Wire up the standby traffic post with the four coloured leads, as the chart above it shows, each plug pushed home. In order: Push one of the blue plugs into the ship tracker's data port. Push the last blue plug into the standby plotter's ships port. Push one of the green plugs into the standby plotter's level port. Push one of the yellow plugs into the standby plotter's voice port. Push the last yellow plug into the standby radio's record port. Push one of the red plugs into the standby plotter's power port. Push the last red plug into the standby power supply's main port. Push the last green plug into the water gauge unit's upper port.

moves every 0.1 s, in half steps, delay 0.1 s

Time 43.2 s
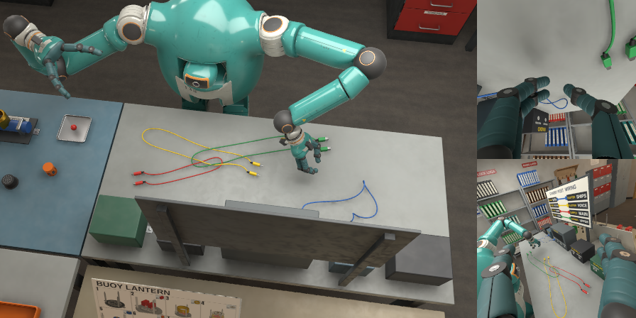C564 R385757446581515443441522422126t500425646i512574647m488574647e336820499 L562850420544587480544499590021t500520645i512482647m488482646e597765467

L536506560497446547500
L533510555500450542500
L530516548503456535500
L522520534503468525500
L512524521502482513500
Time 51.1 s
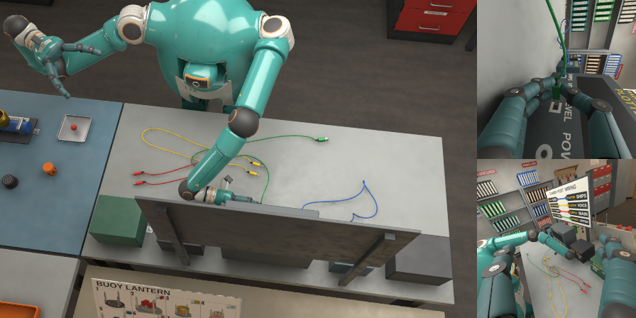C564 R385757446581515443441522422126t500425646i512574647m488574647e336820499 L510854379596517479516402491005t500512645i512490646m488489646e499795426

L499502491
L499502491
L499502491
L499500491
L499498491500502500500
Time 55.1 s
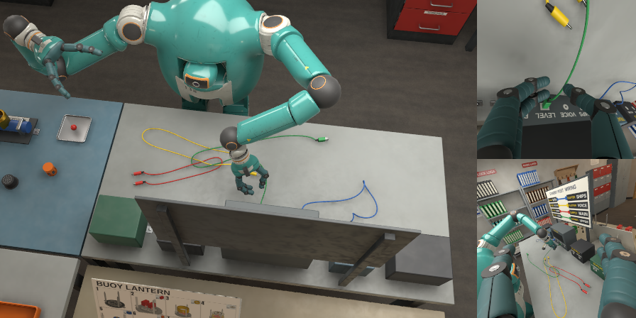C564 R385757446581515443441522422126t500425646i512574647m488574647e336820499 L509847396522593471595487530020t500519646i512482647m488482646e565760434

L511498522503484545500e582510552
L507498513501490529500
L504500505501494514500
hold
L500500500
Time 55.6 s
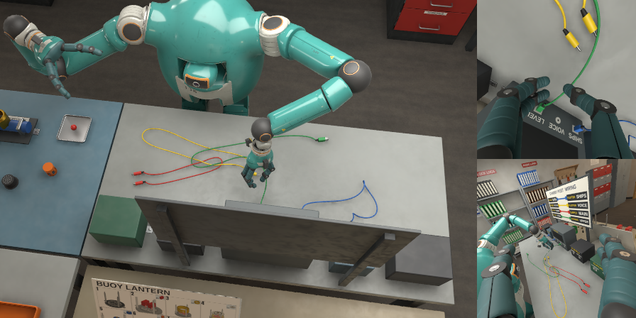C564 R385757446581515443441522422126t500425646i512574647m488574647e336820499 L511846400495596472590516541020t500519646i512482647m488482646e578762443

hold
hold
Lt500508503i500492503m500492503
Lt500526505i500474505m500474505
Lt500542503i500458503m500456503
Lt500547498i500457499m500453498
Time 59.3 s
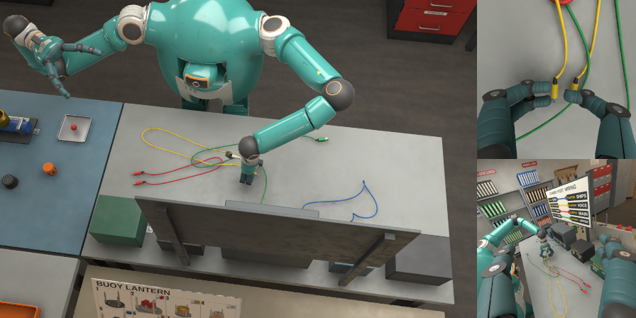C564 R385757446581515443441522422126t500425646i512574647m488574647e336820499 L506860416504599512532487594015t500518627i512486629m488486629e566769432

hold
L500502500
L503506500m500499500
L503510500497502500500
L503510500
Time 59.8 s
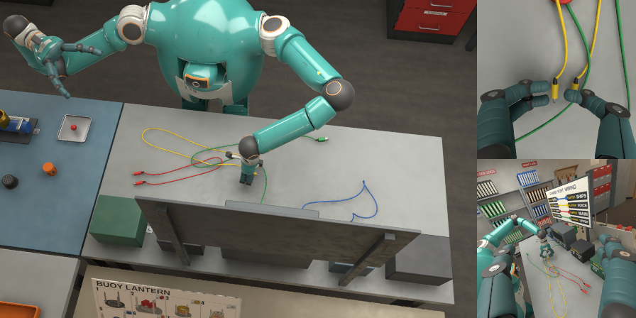C564 R385757446581515443441522422126t500425646i512574647m488574647e336820499 L506861416504599512532487594019t500519629i512482630m488482631e566770432

L503510500
L503510500
L501510502
L500510500
L500510500
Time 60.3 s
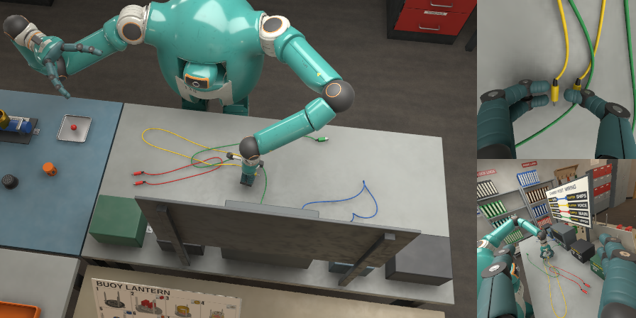C564 R385757446581515443441522422126t500425646i512574647m488574647e336820499 L506864416504599511533488594019t500519629i512482630m488482631e566771432

L500510500
L500508500
L500506500
L501510502t500501501
L500500500
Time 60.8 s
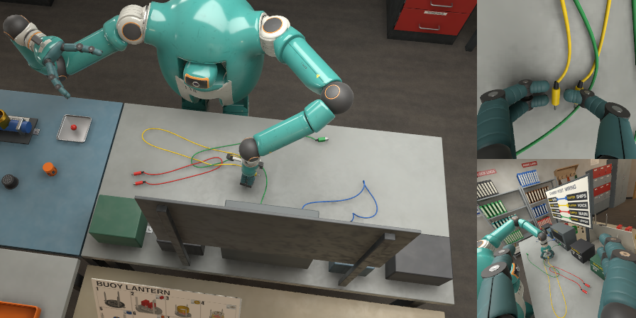C564 R385757446581515443441522422126t500425646i512574647m488574647e336820499 L506866416504599511533488594019t500518628i512482630m488482631e566772432

hold
hold
L501500502t500501501
hold
hold
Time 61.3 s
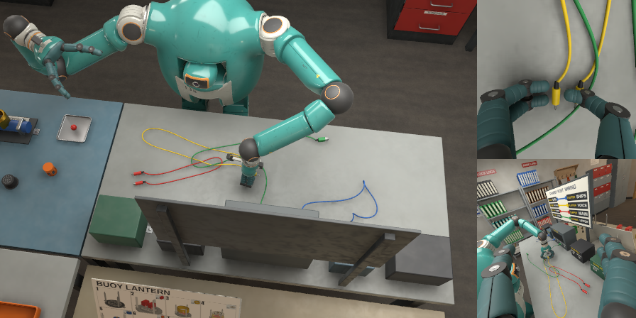C564 R385757446581515443441522422126t500425646i512574647m488574647e336820499 L506866416504599511533488594020t500519629i512482630m488482631e566772432

L500502500t500501501
Lt500496501i500504500m500504500
Lt500495500i500505500m500505500
Lt500495500m500505500
Lt500496500i500505500m500505500
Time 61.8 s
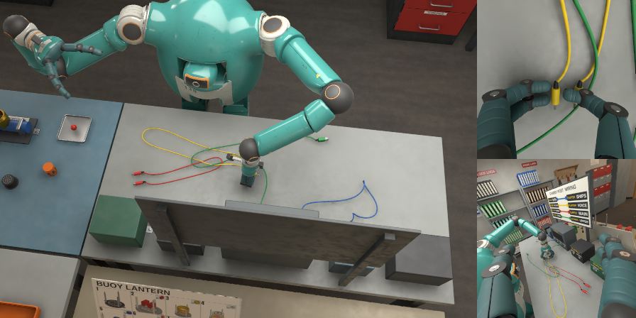C564 R385757446581515443441522422126t500425646i512574647m488574647e336820499 L506865416504599511533488594013t500516630i512486631m488485631e566772432

Lt500497500i500505500m500505500
L500502500t500497500i500505500m500505500
Lt500496500i500505500m500505500
Lt500501500i500501500m500501500
Lt500499498i500501499m500501499
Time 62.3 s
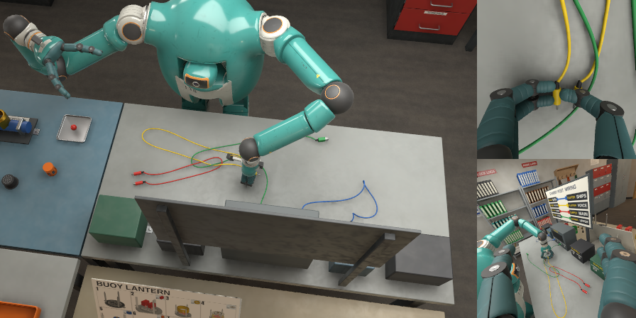C564 R385757446581515443441522422126t500425646i512574647m488574647e336820499 L506866416504599511533488594005t500513630i512491631m488490631e566772432

Lt500497497i500502498m500502498
hold
Lm500503499
hold
hold
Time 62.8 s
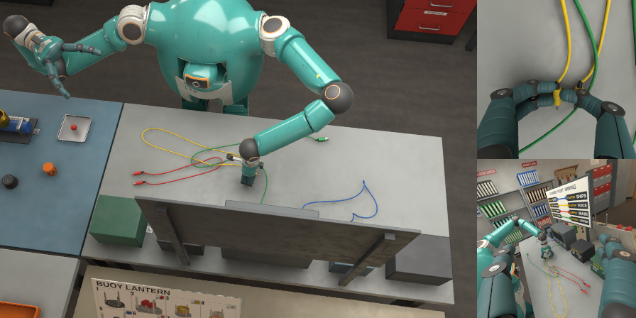C564 R385757446581515443441522422126t500425646i512574647m488574647e336820499 L506866416504599511533488594005t500513629i512491630m488490630e566772432

L500496500
L502488499500502500500t500496498i500503499
L504474495498508501500t500495498m500504498
L509462489497516502500
L519456479495532504500t500494497i500504498m500505497
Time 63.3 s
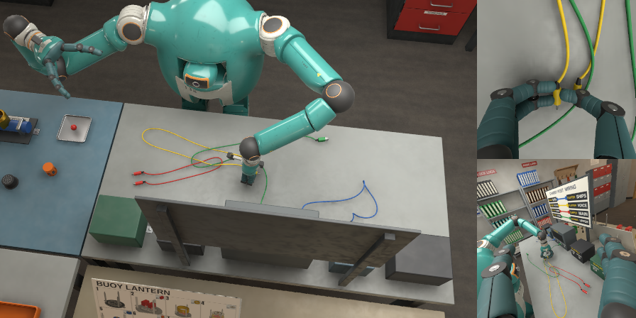C564 R385757446581515443441522422126t500425646i512574647m488574647e336820499 L507862415504599510537489592005t500513629i512491630m488490631e568769433

L529456469495548506500
L535464460494560505500t500493496i500505497m500506497
L539476455491566504500e525488521
L542488455491568504500
L540496454492568503500t500492495i500507497m500508496
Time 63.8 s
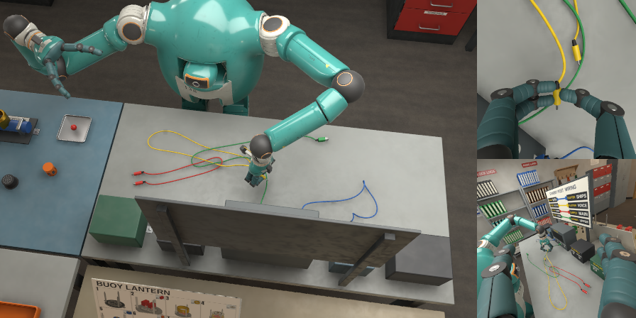C564 R385757446581515443441522422126t500425646i512574647m488574647e336820499 L516852405502600502578497562005t500512630i512491630m488490631e575766439

L540500454496568501500
L539500452498568501500t500491494i500507496
L536502447500564500500
L531504443500558500500t500490494i500508496m500509495e490508490
L521508443503546500500
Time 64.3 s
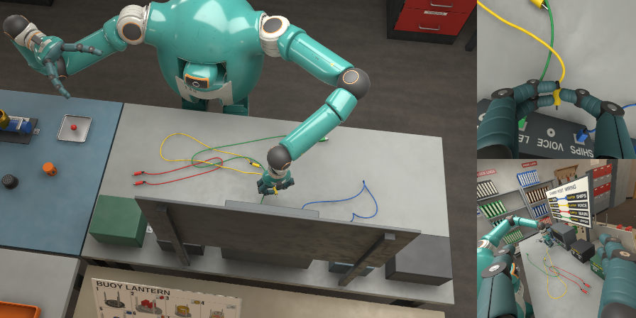C564 R385757446581515443441522422126t500425646i512574647m488574647e336820499 L526852393501600499599499511004t500512630i512492631m488490631e578769441

L513510446503534500500t500489493i500509495m500510494
L508514457500522500500
L504512465500514500500t500488492i500509494m500511494
L501508477
L499504486t500487491i500510493m500511493
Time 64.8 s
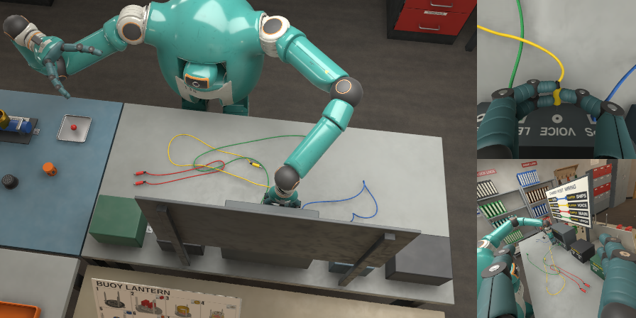C564 R385757446581515443441522422126t500425646i512574647m488574647e336820499 L529855380500600501598500481004t500512630i512492631m488490631e572773436

hold
hold
Lt500485490i500511493m500513492
hold
hold
Lt500484489i500512492
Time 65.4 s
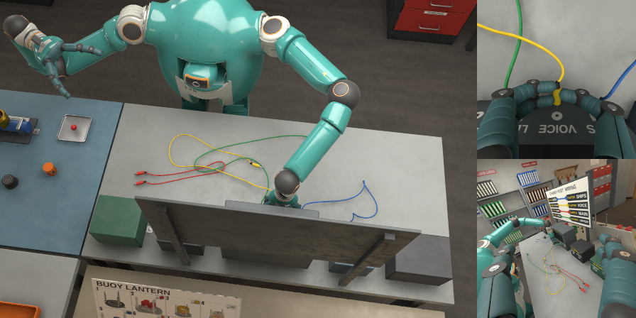C564 R385757446581515443441522422126t500425646i512574647m488574647e336820499 L529855378501600501598500481004t500512630i512492631m488490631e571774435

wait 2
L499500498
L498502494
L499502491503498500500
L499502491504496499500
L499502491503496500500
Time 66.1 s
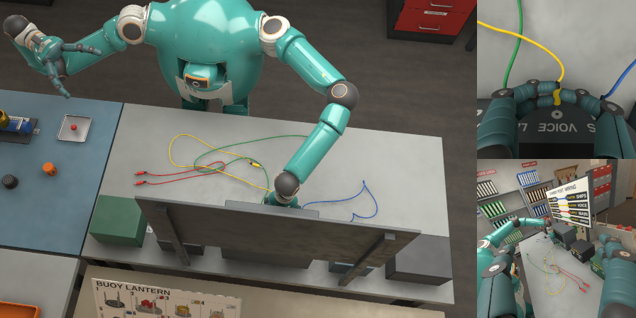C564 R385757446581515443441522422126t500425646i512574647m488574647e336820499 L529856377500600502598500482004t500512630i512492631m488490631e570774434

L499502491
L499500491497500500500
L499500491496500501500
L498500494496500501500
L500500493493500500500
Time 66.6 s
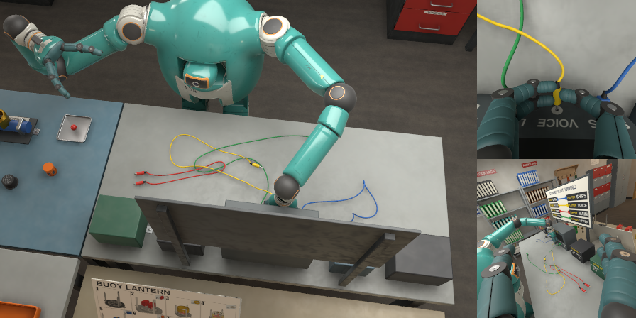C564 R385757446581515443441522422126t500425646i512574647m488574647e336820499 L529856374500600501599500483004t500512630i512492631m488490631e569775433

L499498491491500501500
L497496490491500501500
L497494490491500501500
L498494487491500501500
L495496486492500503500
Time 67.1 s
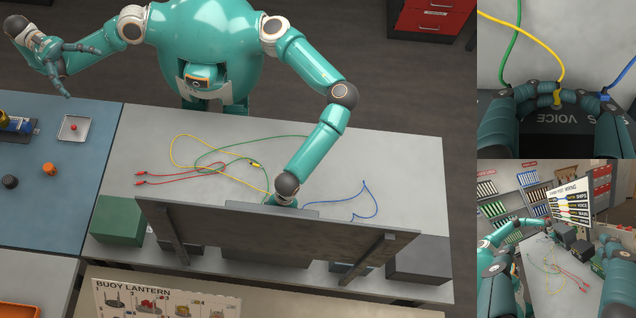C564 R385757446581515443441522422126t500425646i512574647m488574647e336820499 L529856372499600494599500483004t500512630i512492631m488490631e571775434

L497494485494500502500
L496494481
L495494479
L495496479
L496496481e488494494
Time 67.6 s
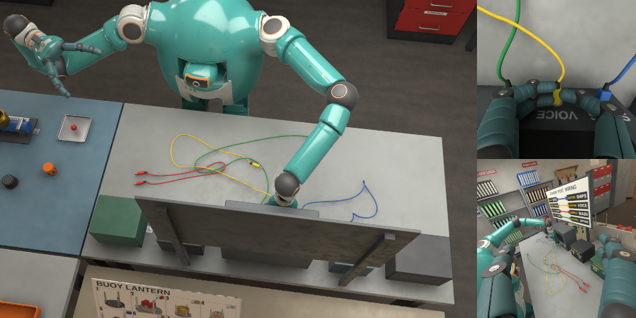C564 R385756446581515443441521422126t500425646i512574647m488574647e336820499 L528856371499600492599500484004t500512630i512492631m488490631e570775434

L495496479
hold
hold
L498498487
L498500494t500488492i500510495m500511494
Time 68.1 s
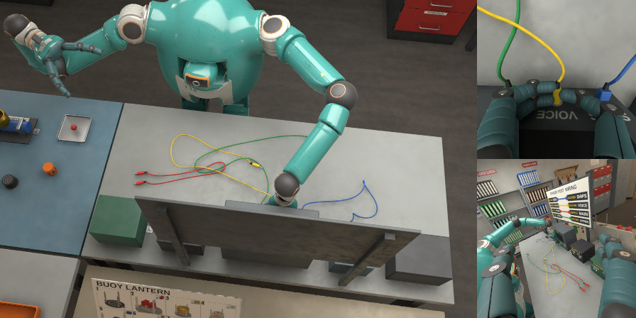C564 R385756446581515443441521422126t500425646i512574647m488574647e336820499 L528856371499600492599500484004t500512630i512492631m488490631e569774433

L499500498t500496497i500504498m500504498
L500500500t500501500i500499500m500499500
Lt500502500i500498500m500498500
Lt500504500i500496500m500496500
Lt500505500i500495500m500495500
Lt500507499i500490500m500493499
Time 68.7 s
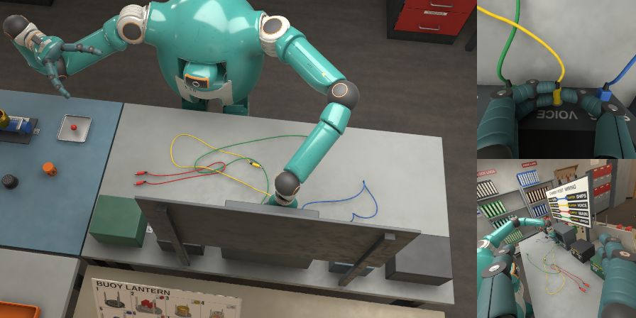C564 R385757446581515443441522422126t500425646i512574647m488574647e336820499 L528856371498600491599500483008t500514630i512490630m488488632e571774434

L500496500t500504499i500492500
L500488503t500502500i500495500
L499480508498496501500m500499500
L496478518497490500500
L488484538494476502500t500499500
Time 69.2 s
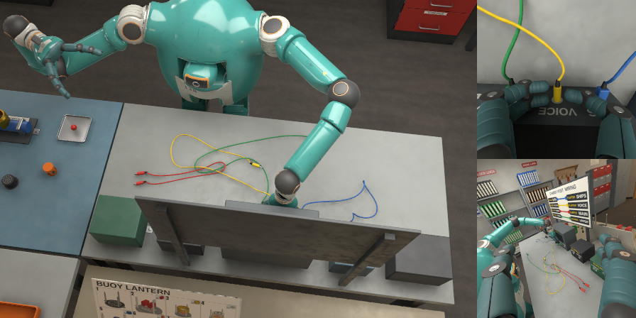C564 R385757446581515443441522422126t500425646i512574647m488574647e336820499 L528853372498600490599500485021t500520630i512482630m488482631e572773435

L481492558491462504500
L475500575493448507500
L469504584499440508500
L469508587505436506500e507486510
L469508584510434507500e497484502
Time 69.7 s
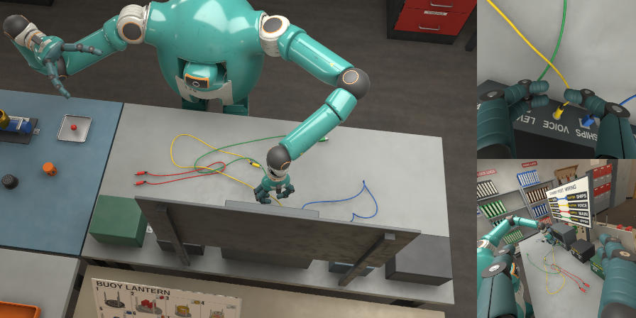C564 R385757446581515443441522422126t500425646i512574647m488574647e336820499 L522852391500599484596505529020t500519630i512482630m488482631e578767441

L468506582516434506500e492494496
L469506579521434502500e487500489
L469508577522436499500
L472512574520442498500
L474514563516450496500
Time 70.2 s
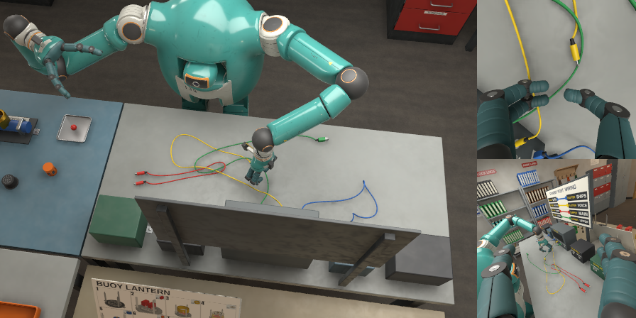C564 R385757446581515443441522422126t500425646i512574647m488574647e336820499 L513854413503600500561498579020t500519630i512482630m488482631e575767439

L480520551512458496500
L486524535508472497500
L491524519504484499500
L496520508
L500512503502498499500
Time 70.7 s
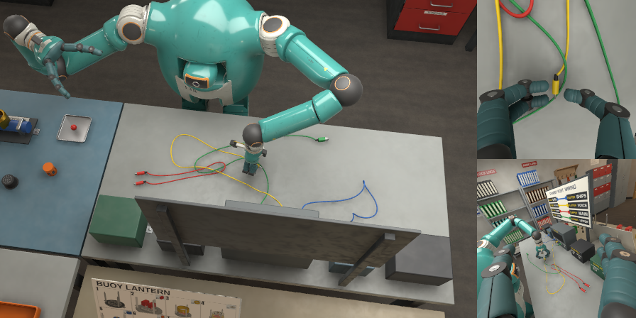C564 R385757446581515443441522422126t500425646i512574647m488574647e336820499 L509859424504599509537490592020t500519630i512482630m488482631e572769436

L500506500
L499502498500500500500
hold
L500500500
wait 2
L500502500500502500500
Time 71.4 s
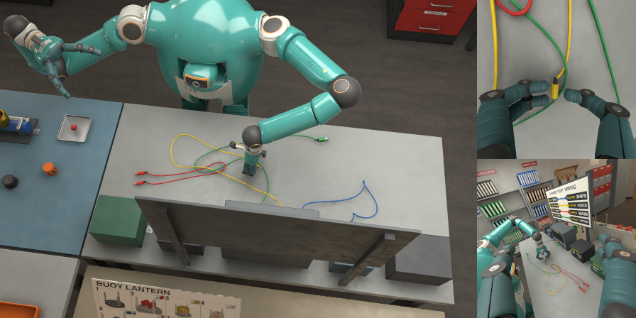C564 R385757446581515443441522422126t500425646i512574647m488574647e336820499 L509861424504599510536489593020t500519630i512482630m488482631e572771436

L501506502502504499500
L501510502503504500500
L501510502
L502510499500502500500
L500510500
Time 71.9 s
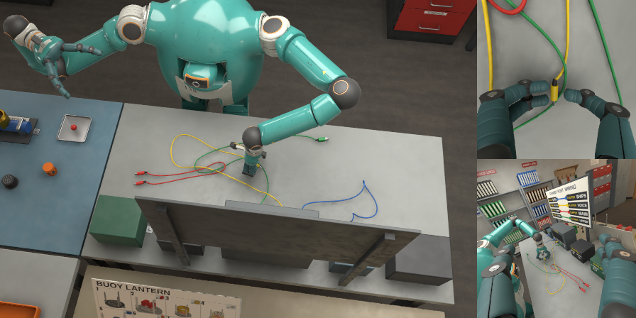C564 R385757446581515443441522422126t500425646i512574647m488574647e336820499 L509863424504599511538488592020t500519630i512482630m488482631e571772435

L500510500e492498496
L500508500e495498496
L500508500
L500508500
L500506500
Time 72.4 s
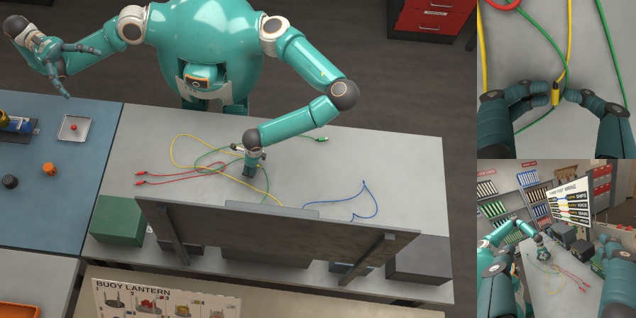C564 R385757445581515443441522422126t500425646i512574647m488574647e336820499 L509866424504599511539488591020t500519630i512482630m488482631e570772434

L500508500
R500500500 L500500500
Li500500501m500499501
hold
hold
